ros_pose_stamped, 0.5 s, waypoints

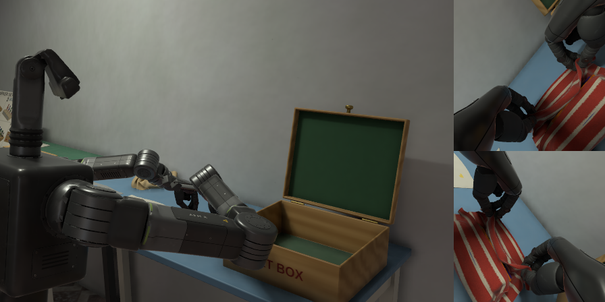R 602 -77 46, 15 -1 -99, 92 36 14, 0, tips 20 46 122, 25 58 126, 6 46 121, -10 43 56, -22 42 51. L 614 75 45, 15 1 -99, -92 36 -14, 0, tips 19 -51 121, 25 -60 127, 5 -42 118, -10 -43 56, -22 -42 51. Base. Camera -420 -942 615, 75 62 -25, 63 -77 -1
right_pose: {position: {x: 0.6017, y: -0.0768, z: 0.0458}, orientation: {x: 0.564, y: 0.822, z: 0.040, w: 0.063}}
right_gripper: {position: 0.0000}
right_thumb: {thumb_x: 0.0200, thumb_y: 0.0464, thumb_z: 0.1218}
right_index: {index_x: 0.0245, index_y: 0.0579, index_z: 0.1261}
right_middle: {middle_x: 0.0059, middle_y: 0.0459, middle_z: 0.1209}
right_ring: {ring_x: -0.0101, ring_y: 0.0429, ring_z: 0.0561}
right_little: {little_x: -0.0216, little_y: 0.0420, little_z: 0.0506}
left_pose: {position: {x: 0.6140, y: 0.0751, z: 0.0452}, orientation: {x: -0.565, y: 0.821, z: -0.039, w: 0.065}}
left_gripper: {position: 0.0000}
left_thumb: {thumb_x: 0.0195, thumb_y: -0.0508, thumb_z: 0.1207}
left_index: {index_x: 0.0250, index_y: -0.0600, index_z: 0.1267}
left_middle: {middle_x: 0.0050, middle_y: -0.0417, middle_z: 0.1178}
left_ring: {ring_x: -0.0100, ring_y: -0.0432, ring_z: 0.0560}
left_little: {little_x: -0.0218, little_y: -0.0420, little_z: 0.0510}
base: {forward: 0.0000, left: 0.0000, turn_left: 0.000}

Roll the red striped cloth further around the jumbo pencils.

right_pose: {position: {x: 0.5839, y: -0.0775, z: 0.0483}, orientation: {x: 0.560, y: 0.817, z: 0.074, w: 0.117}}
right_thumb: {thumb_x: 0.0208, thumb_y: 0.0780, thumb_z: 0.1022}
right_index: {index_x: 0.0192, index_y: 0.0350, index_z: 0.1157}
right_middle: {middle_x: 0.0045, middle_y: 0.0370, middle_z: 0.1148}
right_ring: {ring_x: -0.0106, ring_y: 0.0423, ring_z: 0.0566}
right_little: {little_x: -0.0211, little_y: 0.0419, little_z: 0.0505}
left_pose: {position: {x: 0.5947, y: 0.0773, z: 0.0476}, orientation: {x: -0.562, y: 0.815, z: -0.074, w: 0.119}}
left_thumb: {thumb_x: 0.0211, thumb_y: -0.0783, thumb_z: 0.1018}
left_index: {index_x: 0.0191, index_y: -0.0348, index_z: 0.1151}
left_middle: {middle_x: 0.0048, middle_y: -0.0387, middle_z: 0.1154}
left_ring: {ring_x: -0.0102, ring_y: -0.0427, ring_z: 0.0564}
left_little: {little_x: -0.0213, little_y: -0.0413, little_z: 0.0512}
base: {forward: -0.0001, left: 0.0000, turn_left: 0.000}
